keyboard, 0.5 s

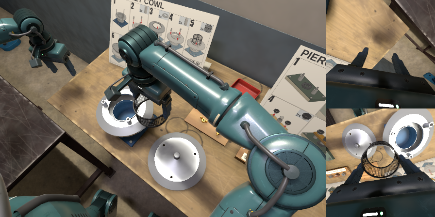R -59 478 285, 0 100 0, -79 0 61, 97. L -405 571 495, -1 100 -1, -97 0 22, 68. Base. Camera 690, -5 87 49, 100 5 0

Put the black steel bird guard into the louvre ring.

R> a87 f15 w42 x4
